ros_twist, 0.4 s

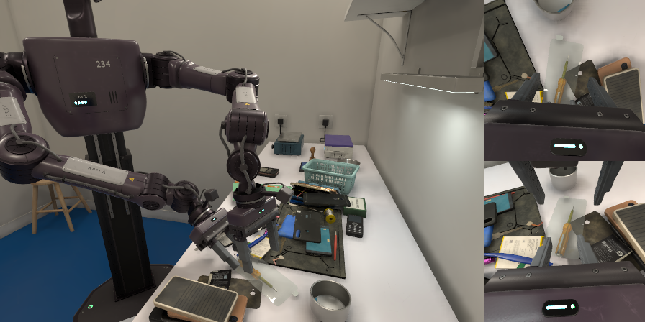R 558 238 793, 72 39 -57, 48 -88 -1, 43. L 623 259 833, 21 7 -97, 33 -94 1, 83. Camera 1027 4 1214, -84 44 -32, 48 88 -3

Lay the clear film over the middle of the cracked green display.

right_twist: {linear: {x: 0.000, y: 0.000, z: 0.000}, angular: {x: 0.00, y: 0.00, z: 0.00}}
right_gripper: {position: 0.043}
left_twist: {linear: {x: 0.016, y: 0.012, z: -0.075}, angular: {x: -0.03, y: 0.20, z: -0.16}}
left_gripper: {position: 0.083}
